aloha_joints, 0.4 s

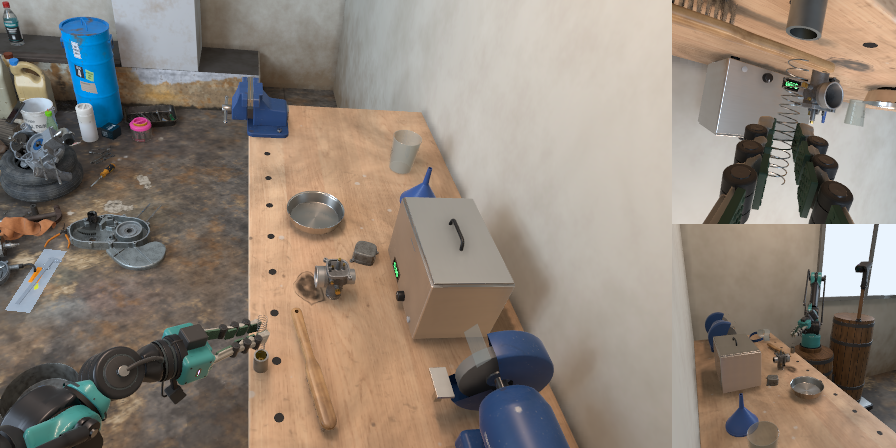R joints -55 -26 130 -50 30 56, 536 258 127, 81 49 -32, -51 86 2, 16. Camera 513 -301 903, 18 73 -66, 98 -12 13
[-0.967, -0.452, 2.262, -0.881, 0.526, 0.974, 0.14]

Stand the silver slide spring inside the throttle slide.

[-0.957, -0.426, 2.309, -0.871, 0.504, 0.940, 0.09]
